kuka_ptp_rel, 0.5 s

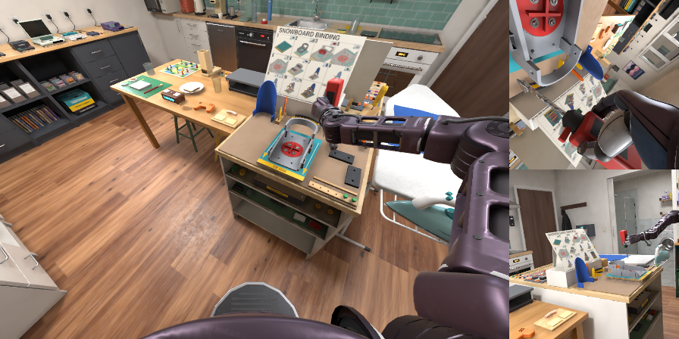R joints 101 45 -122 92 0 -48 21, 691 -265 247, 73 -67 -12, 66 74 -13, 36, tips 12 13 104, 20 62 105, 6 62 106, -8 36 47, -18 35 43. Torso joints 718. Base. Head 0 50. Camera 129 -3 574, 64 0 -77, 0 -100 0

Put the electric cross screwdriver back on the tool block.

PTP_REL {A1 0.35, A2 0.14, A3 -0.15, A4 -2.14, A5 1.00, A6 1.30, A7 -1.38}
GRIP(21.0)
